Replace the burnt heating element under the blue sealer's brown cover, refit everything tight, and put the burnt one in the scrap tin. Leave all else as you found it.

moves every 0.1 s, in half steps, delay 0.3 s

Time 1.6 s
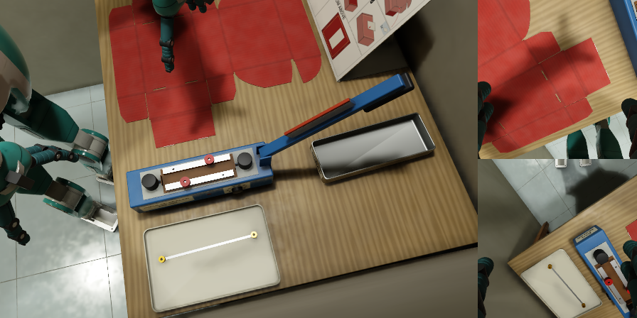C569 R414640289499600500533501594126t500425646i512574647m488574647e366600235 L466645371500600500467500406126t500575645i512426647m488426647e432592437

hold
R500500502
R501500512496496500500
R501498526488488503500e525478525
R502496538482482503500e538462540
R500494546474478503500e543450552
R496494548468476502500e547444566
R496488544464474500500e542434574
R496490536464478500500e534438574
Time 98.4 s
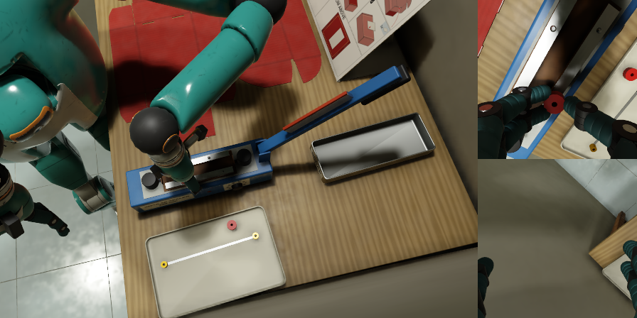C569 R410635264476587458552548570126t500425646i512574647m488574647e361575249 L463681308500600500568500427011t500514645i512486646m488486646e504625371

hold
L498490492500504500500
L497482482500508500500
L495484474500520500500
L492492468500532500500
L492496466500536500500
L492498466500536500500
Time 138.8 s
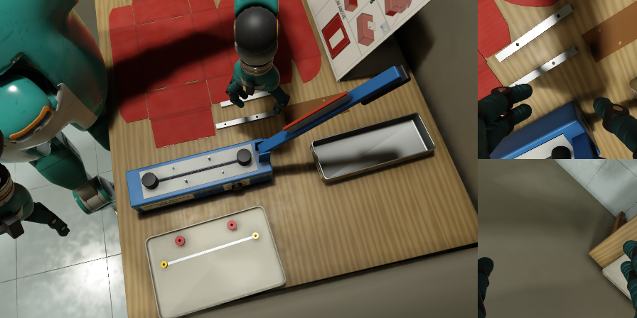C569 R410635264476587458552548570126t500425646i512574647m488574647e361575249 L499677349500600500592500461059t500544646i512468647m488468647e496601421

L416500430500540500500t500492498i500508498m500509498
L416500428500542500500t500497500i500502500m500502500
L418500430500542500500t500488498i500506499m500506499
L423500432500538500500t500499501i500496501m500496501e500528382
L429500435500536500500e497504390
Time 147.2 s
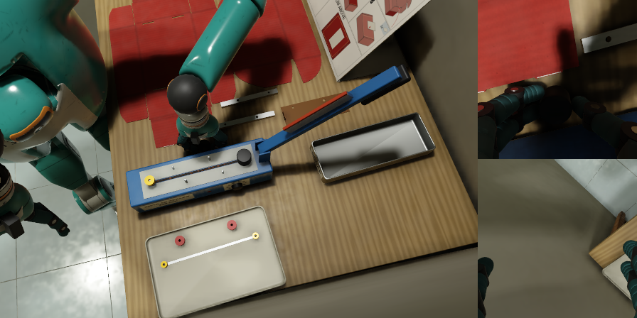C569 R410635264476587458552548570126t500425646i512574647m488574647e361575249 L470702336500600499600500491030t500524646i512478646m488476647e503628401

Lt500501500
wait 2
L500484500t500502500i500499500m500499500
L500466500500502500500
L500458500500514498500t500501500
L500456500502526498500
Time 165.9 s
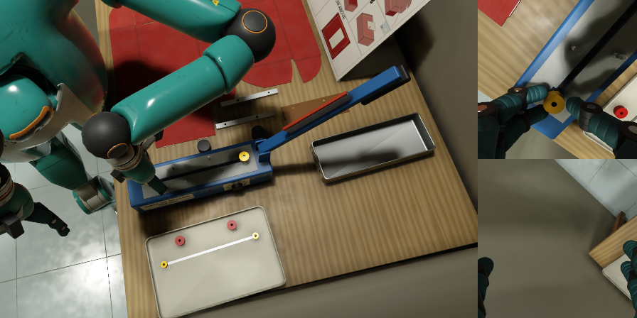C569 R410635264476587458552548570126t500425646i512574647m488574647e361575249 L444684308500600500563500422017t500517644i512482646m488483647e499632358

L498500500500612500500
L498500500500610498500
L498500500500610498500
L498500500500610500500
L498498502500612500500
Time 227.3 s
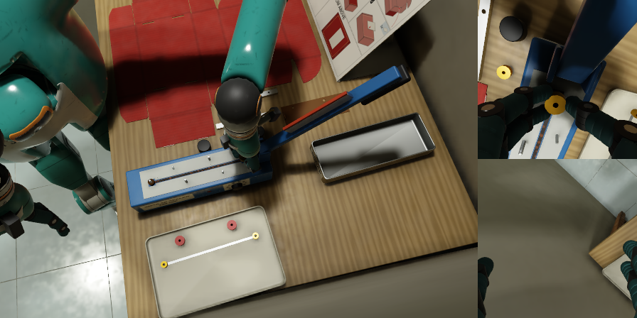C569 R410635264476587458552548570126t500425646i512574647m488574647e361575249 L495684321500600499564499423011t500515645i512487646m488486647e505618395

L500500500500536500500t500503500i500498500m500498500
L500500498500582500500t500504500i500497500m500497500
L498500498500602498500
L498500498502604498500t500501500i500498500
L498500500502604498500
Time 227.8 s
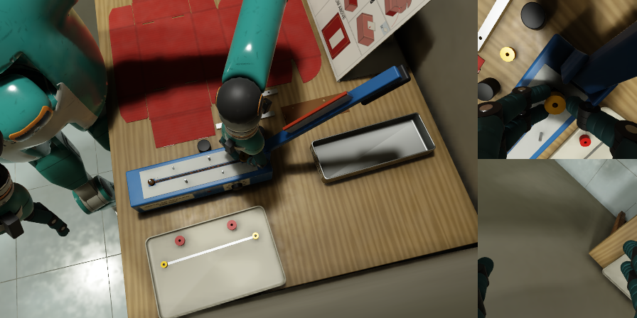C569 R410635264476587458552548570126t500425646i512574647m488574647e361575249 L495684321500600499563499422017t500518645i512485647m488483647e505618395

L498500500500596500500t500496500i500504500m500506499
L498500500500562500500i500505500
L500500500500520500500t500496500i500505500m500506499
L500500500500464500500t500501500i500502500m500500499
L502500500500418500500t500496499i500503499m500503499
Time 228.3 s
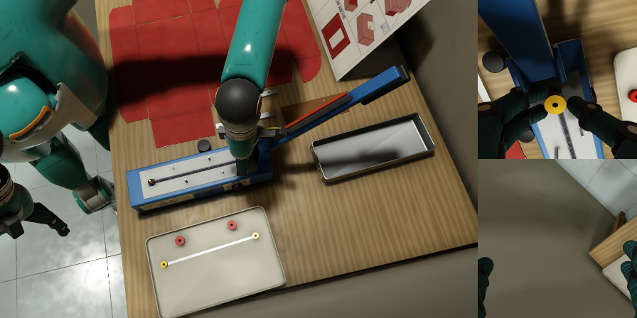C569 R410635264476587458552548570126t500425646i512574647m488574647e361575249 L494684321500600499487499401016t500517645i512485647m488484647e505618395

L502500500500400502500t500492497i500505498m500507498e502498500
L502500500498396502500t500490496i500506497m500508497
L502500500498396500500t500493497i500505498m500506498
L502498502500402500500t500496499i500503499m500504499
L502500500500438500500t500499500i500501500m500502500
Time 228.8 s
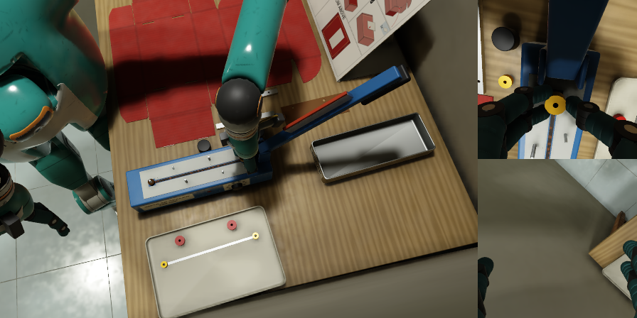C569 R410635264476587458552548571126t500425646i512574647m488574647e361575249 L495684321500600500549500413012t500515645i512487646m488486646e505618395

L500500500500482500500t500501500i500499500m500499500
L500500500500536500500t500502500i500498500m500498500
L500500498500580500500t500503500i500497500m500497500
L498500498500600498500t500503500
L498500500502604498500t500501500
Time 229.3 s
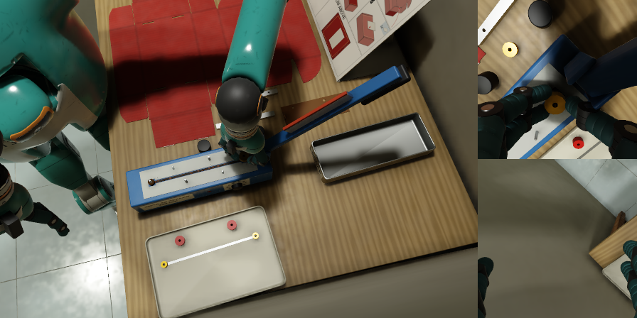C569 R410635264476587458552548570126t500425646i512574647m488574647e361575249 L495684321500600500580499441014t500517645i512486647m488485647e505618395

L498500500502604500500
L498500498500598500500t500496500i500505500m500505500
L498500498500564500500t500495500i500506500m500506500
L500500500500526500500t500495500m500506499
L500500500t500498499i500503499m500503499
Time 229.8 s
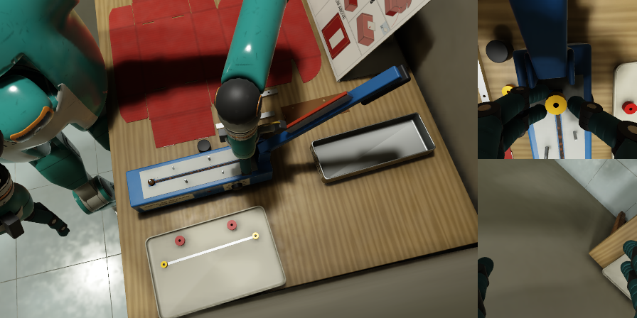C569 R410635264476587458552548570126t500425646i512574647m488574647e361575249 L494684321500600500501500400019t500519645i512483647m488482647e505618395

Lt500494497i500506497m500505497
Lt500490495i500508496m500508496
Lt500489495i500509496
L500500500500492500500t500490496
L502498500500458500500m500507498e500494498
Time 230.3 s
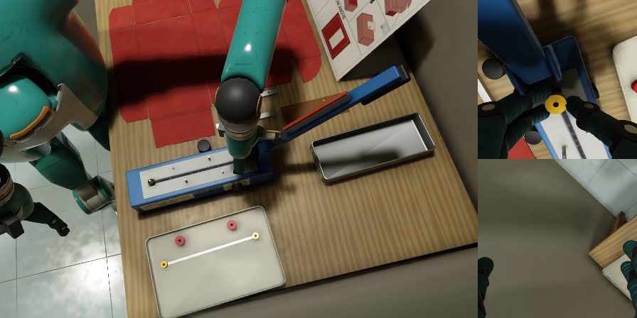C569 R410635264476587458552548570126t500425646i512574647m488574647e361575249 L494684321500600499481499402012t500516645i512487647m488486646e505618395

L502498500500420500500
L502498500500400500500t500492497i500507498m500506498
L502500502500396502500t500494498i500505498m500506498
L502500502498396502500
L502498502498402500500t500495499i500504499m500504499
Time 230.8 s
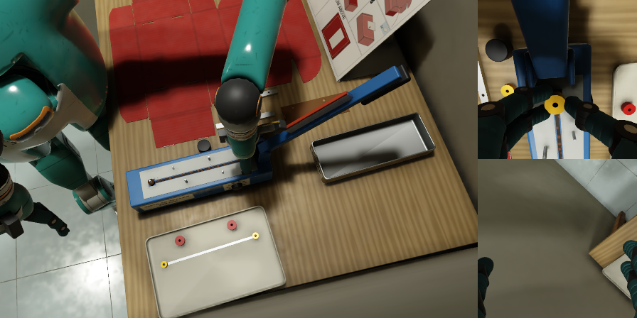C569 R410635264476587458552548570126t500425646i512574647m488574647e361575249 L494684321500600500531500405011t500515645i512487646m488486646e505618395

L502500502500436500500t500498500i500501500m500501500
L502500500500480500500t500501500i500499500m500499500
L500500500500536500500t500502500i500498500m500498500
L500500498502582498500t500503499i500497499m500498499
L498500498502602498500
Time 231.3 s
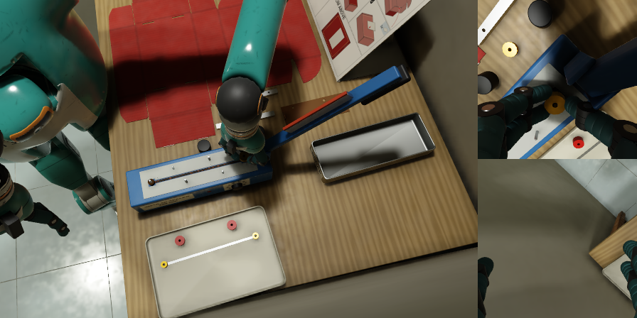C569 R410635264476587458552548570126t500425646i512574647m488574647e361575249 L495684321500600499583499444013t500516645i512486647m488485647e505618395

L498500498500604500500i500499500
L498500500500604500500m500499500e500490500
L498500500500596498500t500498501i500503500m500503500
L498498500500562498500t500497501i500505500m500504500
L498500500502520500500t500497501i500505500
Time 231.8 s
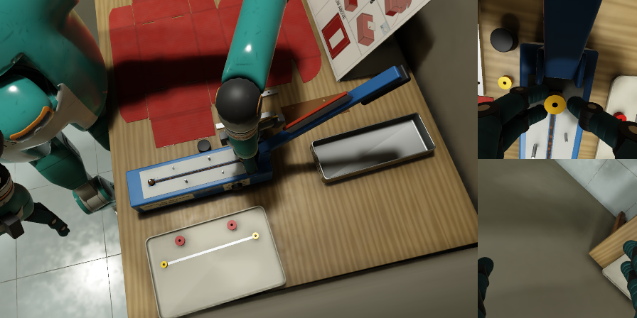C569 R410635264476587458552548570126t500425646i512574647m488574647e361575249 L494684321500600499510499401019t500519645i512483647m488483646e505618395

L500500500500464502500t500499500i500501500m500499500
L502500500498418502500t500495498i500503498m500502499
L502500500500398500500t500492496i500506497m500506497
L502500500500398500500t500490496i500507497m500509497
L502500502498396502500t500493497i500505498m500506498
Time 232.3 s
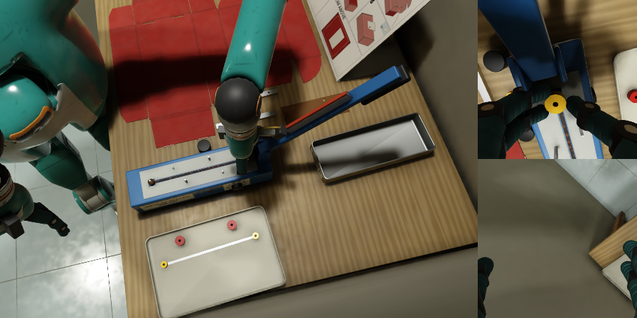C569 R410635264476587458552548570126t500425646i512574647m488574647e361575249 L494683321500600499513499401015t500516646i512486647m488484647e505617395

L502498502498402502500t500495498i500504499m500505499
L500500502500436500500t500498500i500501500m500501500
L500500500500482500500t500501500i500499500m500499500
L500500500500538500500t500502500i500498500m500498500
L500500498502580498500t500502500i500498500m500498500e502492496
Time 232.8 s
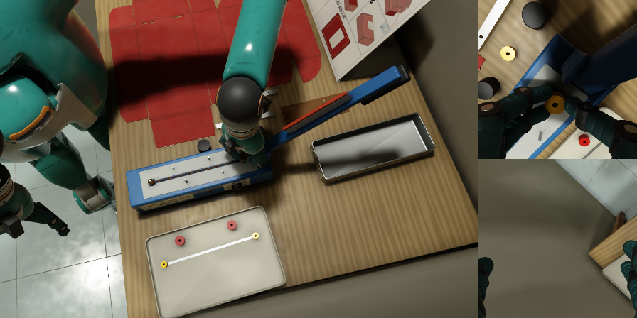C569 R410635264476587458552548570126t500425646i512574647m488574647e361575249 L495684321500600499581500441012t500515645i512487646m488485646e505618395

L498500498502600498500
L498500498500604500500
L498500500500604500500
L498500500500598498500t500497500i500503500m500503500
L498500500500562500500t500496500i500504500m500504500
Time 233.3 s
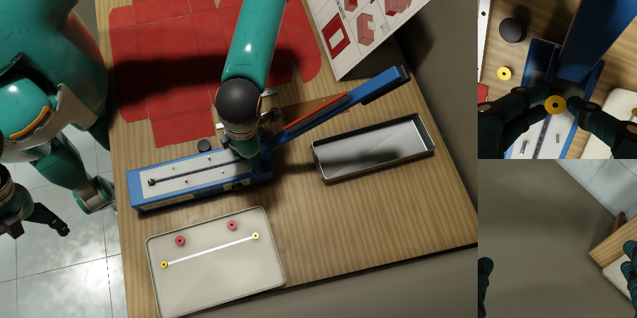C569 R410635264476587458552548570126t500425646i512574647m488574647e361575249 L494683321500600500529499404017t500518645i512484646m488483646e505617395

L500500500500518500500t500498500i500504500
L500500500500464500500t500497499i500502499m500501499
L502500500500420500500t500494497i500505498m500504498
L502500500500400502500t500493497
L502500500500396502500t500493498i500505499m500505499
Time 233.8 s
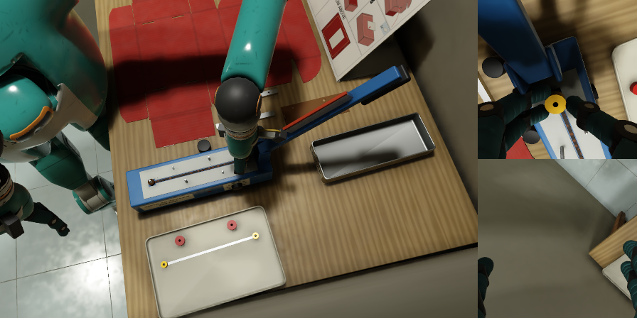C569 R410635264476587458552548570126t500425646i512574647m488574647e361575249 L494683321500600499494499400014t500517646i512486647m488484647e505617395

L502500502498396500500t500493498
L502500502498402500500t500495499i500504499m500504499e500496502
L500500502500438500500t500499499i500501499m500501499
L500500500500482500500t500501500i500499500m500499500
L500500500500536500500t500502500i500497500m500498500
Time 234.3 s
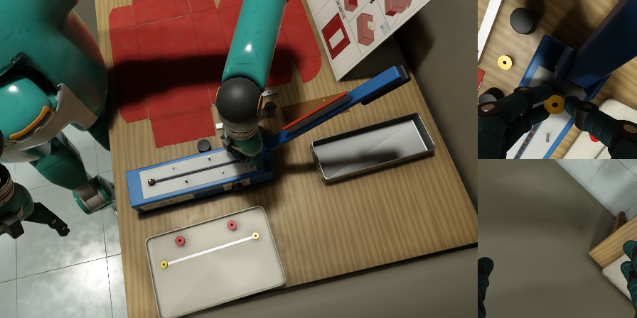C569 R410635264476587458552548570126t500425646i512574647m488574647e361575249 L495683321501600499571499430012t500515645i512487646m488485646e505619395

L500500498500580500500t500502500m500497500
L498500498502600500500m500498500
L498500498502604498500
L498500498500604498500m500501500
L498500500500598500500t500496500i500504500m500503500
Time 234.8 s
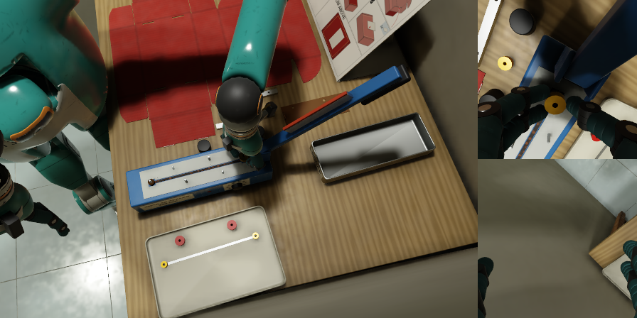C569 R410635264476587458552548570126t500425646i512574647m488574647e361575249 L495683321500600499556499417017t500518645i512484647m488482646e505618395

L498500500500564500500i500505500m500504500
L500500500500518500500t500498500m500504500
L500500500500462500500t500498499i500502499m500501500
L502500500500418500500t500494498i500505498m500503499
L502500500500400502500t500490496i500507497m500506497e500498500
